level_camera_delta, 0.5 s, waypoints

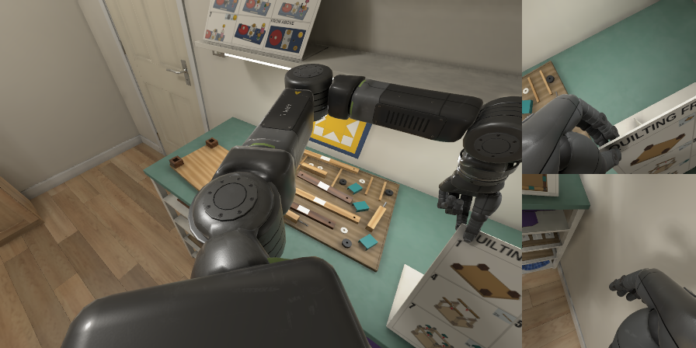R 352 418 -397, -26 97 0, 97 26 2, 96, tips 15 -12 123, 21 106 124, 4 106 125, -13 107 122, -28 104 102. L 400 369 216, -4 85 -52, -59 -44 -68, 0, tips 15 -40 124, 24 -53 125, 6 -52 125, -10 -40 59, -21 -40 53. Base. Head 79 44. Camera 621, 0 69 72, 100 0 0

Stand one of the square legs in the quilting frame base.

R500500500 L490499512500500500500t501484494i498508497m499508496r499498497l500499498 B500500500
